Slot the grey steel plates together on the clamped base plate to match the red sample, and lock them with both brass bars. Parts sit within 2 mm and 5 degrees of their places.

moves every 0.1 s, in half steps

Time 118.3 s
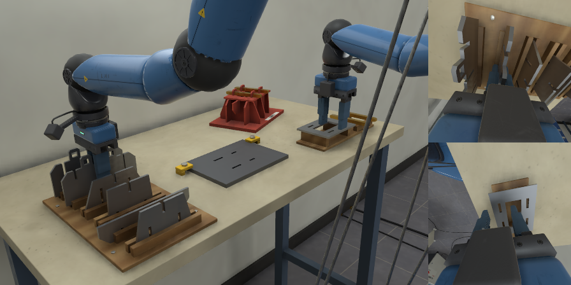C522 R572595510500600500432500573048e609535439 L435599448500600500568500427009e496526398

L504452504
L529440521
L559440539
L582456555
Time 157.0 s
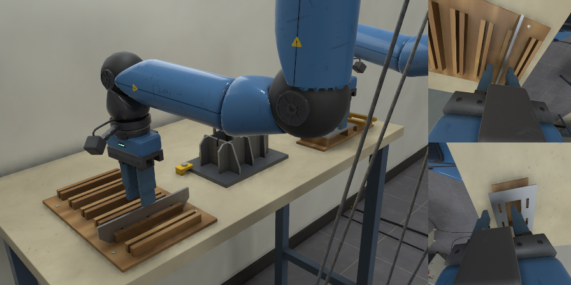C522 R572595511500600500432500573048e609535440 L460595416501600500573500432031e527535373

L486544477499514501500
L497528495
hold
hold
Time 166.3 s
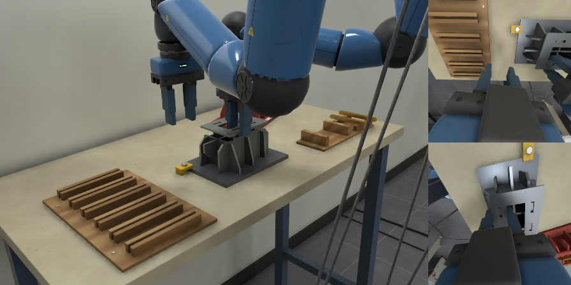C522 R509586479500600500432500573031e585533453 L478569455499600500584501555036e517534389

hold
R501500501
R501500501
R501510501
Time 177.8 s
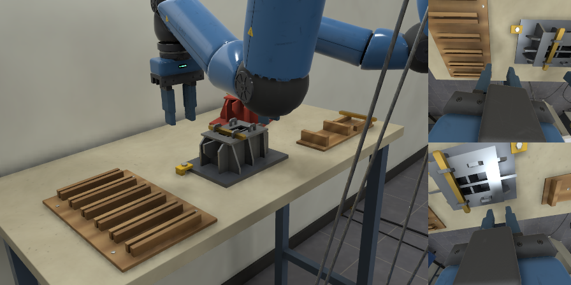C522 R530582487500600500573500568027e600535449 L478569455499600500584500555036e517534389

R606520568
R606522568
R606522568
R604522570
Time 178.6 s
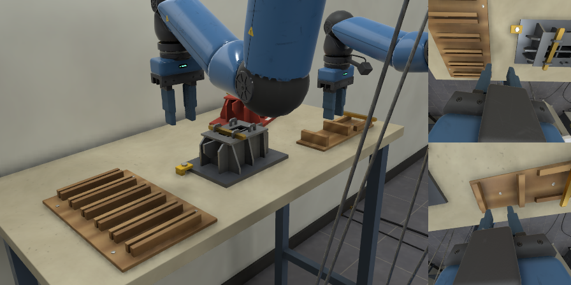C522 R576591518499600499572501569034e606535444 L478569455499600500584500555036e517534389

R607522569
R606522568
R604522570
R592520562
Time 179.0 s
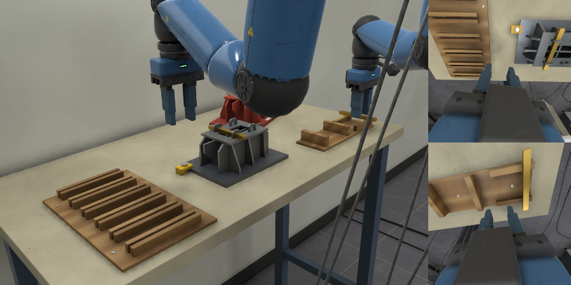C522 R599596533499600499572501569034e605535453 L478569455499600500584500555036e517534389

R573514547
R547508529
hold
R503500503
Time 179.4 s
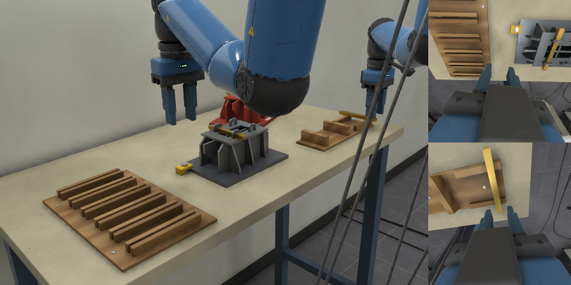C522 R610598540499600499572501569034e606534460 L478569455499600500584501555036e517534389

hold
hold
R500512500
R497522500501502499500
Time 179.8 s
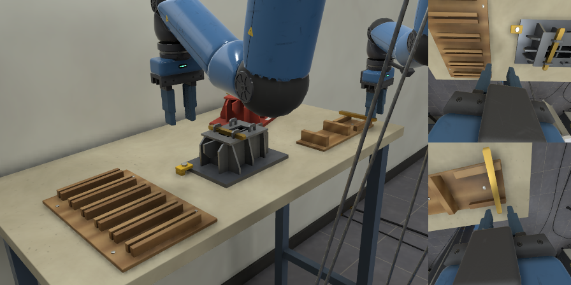C522 R610599540500600500572500569034e606534460 L478569455499600500584501555036e517534389

R497522500
R500514500500502500466
hold
R500500500
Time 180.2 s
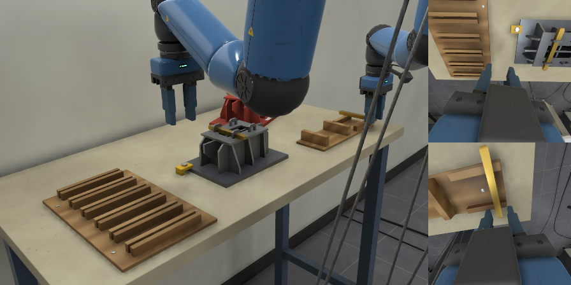C522 R609603540500600500573500568034e606534460 L478569455499600500584501555036e517534389

hold
hold
hold
R498498496
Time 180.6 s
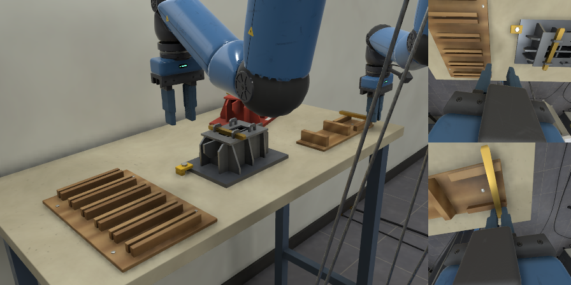C522 R609603540500600500573500568011e606534460 L478569455499600500584501555036e517534389

R488486486
R474472472
R450468445
R429474420
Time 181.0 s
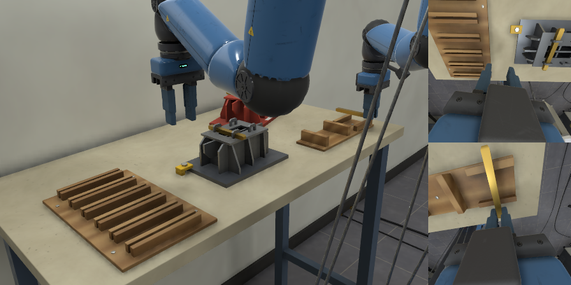C522 R603598533501600500573499568011e605535453 L478569455499600500584501555036e517534389

R420478409
R419480408
R419482408
R420482409
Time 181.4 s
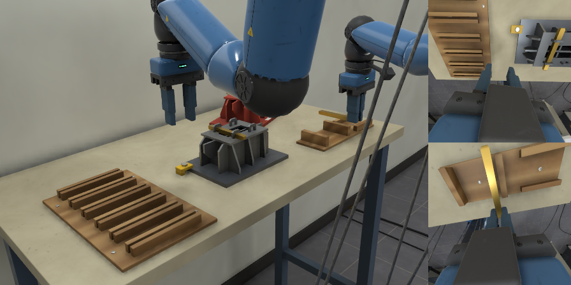C522 R586593513501600501573499568011e609535436 L478569455499600500584501555036e517534389

R420482409
R419484408499498501500
R417484409
R417482409
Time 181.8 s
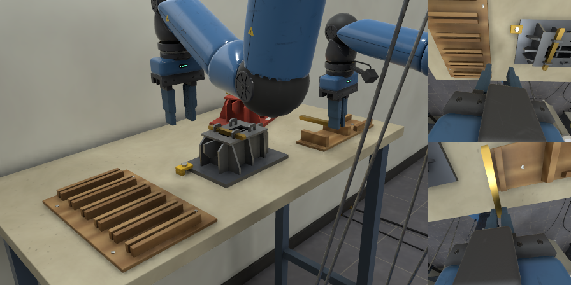C522 R568590493501600501573498569011e618533431 L478569455499600500584501555036e517534389

R417482407
R416484408
R417486409
R422490413
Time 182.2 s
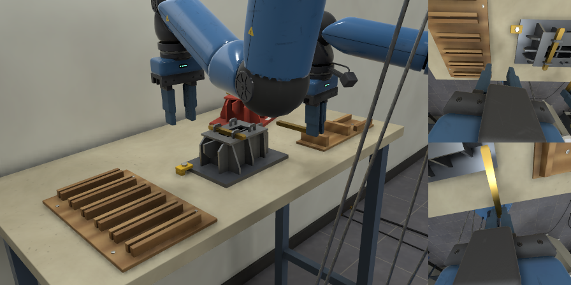C522 R550586473501600501573498569011e622534439 L478569455499600500584501555036e517534389

R438498434
R459506455
R478506477
hold
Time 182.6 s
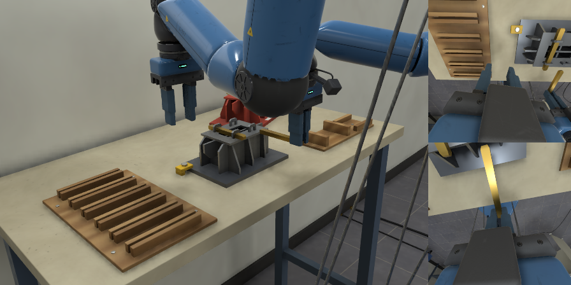C522 R541587462501600500573499569011e618534443 L478569455499600500584501555036e517534389

hold
hold
R496500507500500503500
R489500515
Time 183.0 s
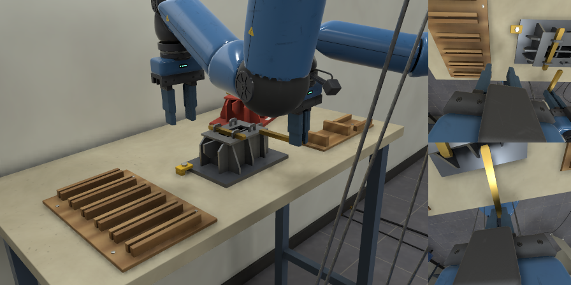C522 R541587462500600500573500568011e618535443 L478569455499600500584501555036e517534389

R484500518
R483502519
R484502518
R485498516
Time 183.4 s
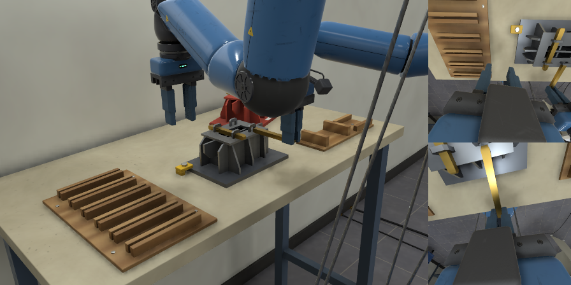C522 R537587467500600500573500569011e614535444 L478569455499600500584501555036e517534389

R491498510
hold
hold
hold
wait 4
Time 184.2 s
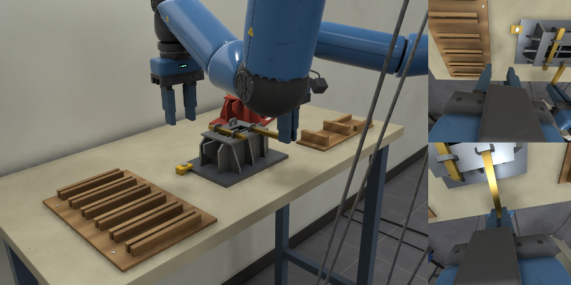C522 R536587468500600500573500569011e612535444 L478569455499600500584501555036e517534389

R488498513
R473498530
R465500539
R464500540
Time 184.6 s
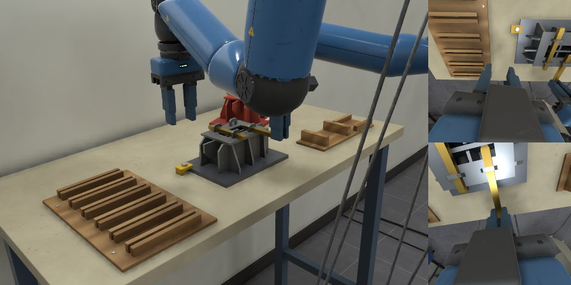C522 R531587473500600500573501569011e606535446 L478569455499600500584501555036e517534389

R468498536
R473498530
R475500528
R475500528
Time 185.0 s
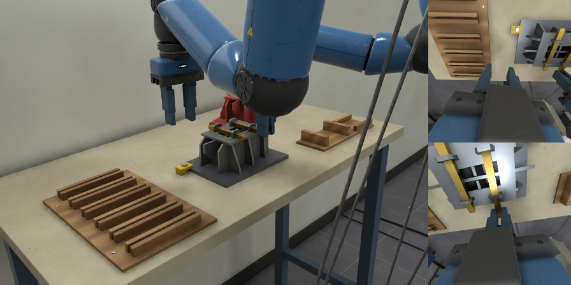C522 R524587480500600500573500569011e598535449 L478569455499600500584501555036e517534389

R481500524
R488500516
R495500509
R499500504
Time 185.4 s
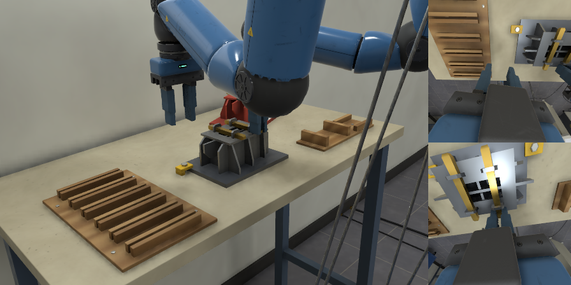C522 R521587484500600500573500569011e594535451 L478569455499600500584500555036e517534389

hold
hold
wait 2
R500500503
hold
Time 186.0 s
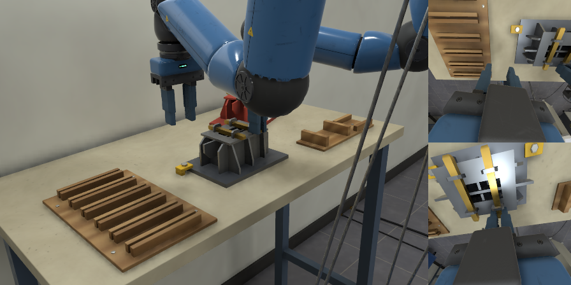C522 R521587484500600500573500569011e594535451 L478569455499600500584501555036e517534389

hold
hold
R501500501500500500516
hold
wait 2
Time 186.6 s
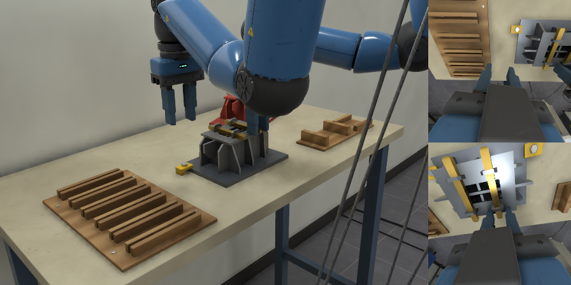C522 R521587484500600500573501569027e594534452 L478569455499600500584501555036e517534389

hold
hold
R503488500
R507466501
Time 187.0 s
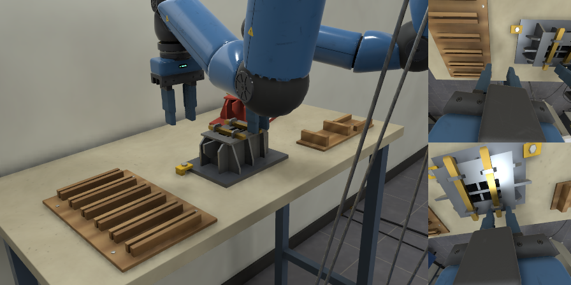C522 R521585484500600500573500569027e594535452 L478569455499600500584501555036e517534389

R526450513500500500540 L500500500500500500540
R561446531500500500540 L500500500500500500540
R583448542500500500540 L503498500500500500540
R590448546501500501540 L503498500500500500540
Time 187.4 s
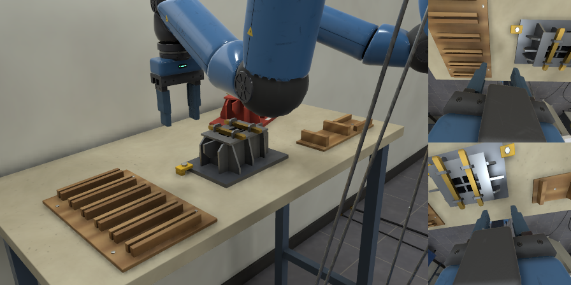C522 R534574491499600500573501569056e599535450 L478569455499600500584500555063e517534389

R580456542503500503540 L501500499500500500539
R560468532506500503531 L500500500
R535480518506500503500
R515492508
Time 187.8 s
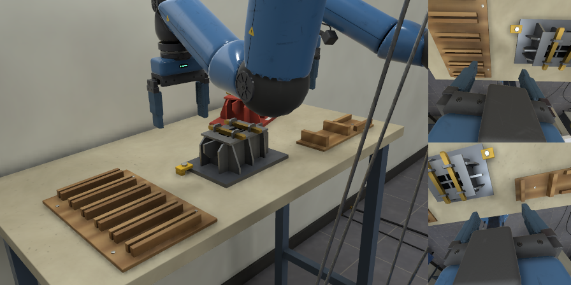C522 R546567497495600503573501569094e605535447 L479569455499600500584500555094e517534389

R503498503
hold
R500500500
hold
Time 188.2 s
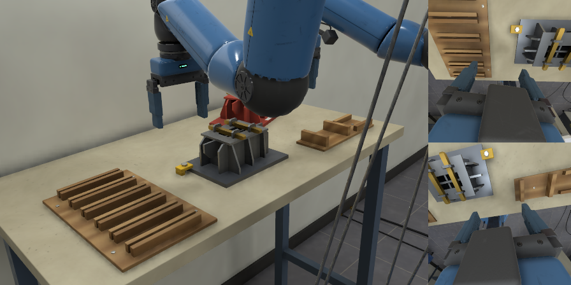C522 R546567497496600503573501569094e605535447 L478569455499600500584500555094e517534389

hold
hold
hold
hold
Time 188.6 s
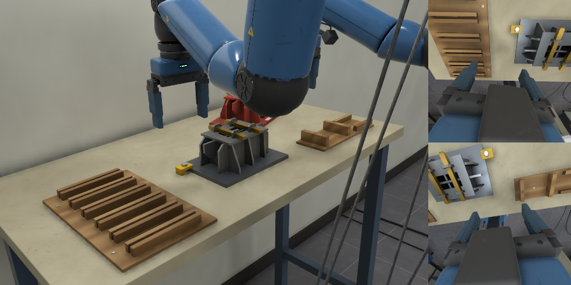C522 R546567497496600503573501569094e605535447 L478569455499600500584500555094e517534389

hold
hold
hold
hold
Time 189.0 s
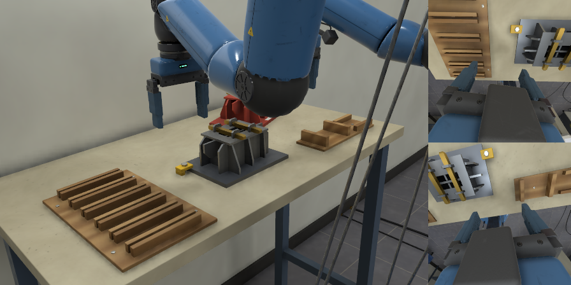C522 R546567497496600503573501569094e605535447 L478569455499600500584500555094e517534389

done
